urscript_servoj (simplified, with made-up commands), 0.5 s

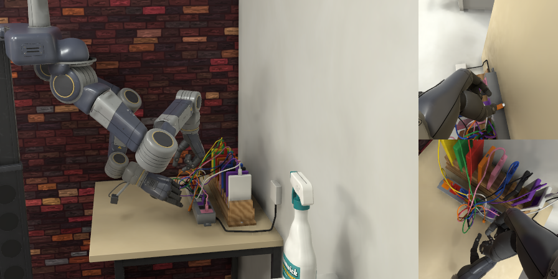R joints 42 56 -79 97 60 -92 64, 432 -106 174, -50 31 -81, 82 -14 -56, 10, tips 15 29 125, 15 65 126, 7 43 74, -10 40 66, -21 39 60. L joints -7 56 -124 83 -15 -68 54, 409 -119 49, 75 18 -63, -27 96 -5, 8, tips 15 -30 125, 16 -63 125, 7 -43 75, -10 -41 65, -21 -39 59. Torso joints 673. Base. Camera -204 -1754 739, 40 88 -26, 91 -41 -1
right: servoj([0.7364, 0.9855, -1.3740, 1.6856, 1.0392, -1.6129, 1.1250])
right: rq_move(227)
right: set_thumb([0.015, 0.029, 0.125])
right: set_index([0.015, 0.065, 0.126])
right: set_middle([0.007, 0.043, 0.074])
right: set_ring([-0.010, 0.040, 0.066])
right: set_little([-0.021, 0.039, 0.060])
left: servoj([-0.1175, 0.9813, -2.1616, 1.4407, -0.2619, -1.1856, 0.9484])
left: rq_move(233)
left: set_thumb([0.015, -0.030, 0.125])
left: set_index([0.016, -0.063, 0.125])
left: set_middle([0.007, -0.043, 0.075])
left: set_ring([-0.010, -0.041, 0.065])
left: set_little([-0.021, -0.039, 0.059])
set_torso([0.673])
set_base([0.000, 0.000, 0.0000])

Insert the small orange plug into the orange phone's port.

right: servoj([0.7497, 0.9652, -1.3898, 1.6979, 1.0296, -1.6047, 1.1310])
right: set_thumb([0.015, 0.028, 0.125])
right: set_index([0.016, 0.065, 0.126])
right: set_ring([-0.010, 0.040, 0.065])
left: servoj([-0.1147, 1.0043, -2.2266, 1.4276, -0.2989, -1.1751, 0.9118])
left: rq_move(232)
left: set_thumb([0.015, -0.031, 0.125])
left: set_index([0.015, -0.064, 0.125])
left: set_ring([-0.010, -0.041, 0.066])
left: set_little([-0.022, -0.039, 0.059])
set_base([0.000, 0.000, -0.0003])
